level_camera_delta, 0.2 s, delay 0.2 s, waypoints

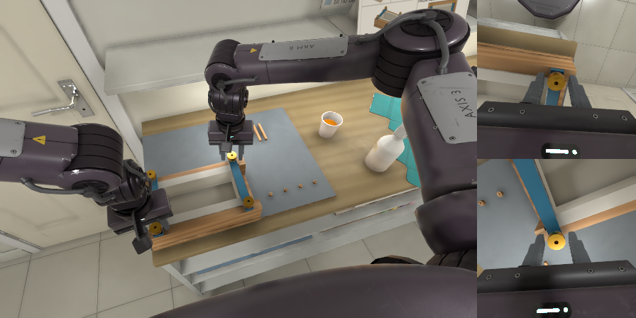R -18 531 398, 0 100 0, -100 0 0, 38. L -193 531 188, 0 100 0, -93 0 -36, 38. Base. Head -16 54. Camera 652, 0 81 59, 100 0 0

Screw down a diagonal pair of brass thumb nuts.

R500499500500466500500 L500500500500466500500 B500500500
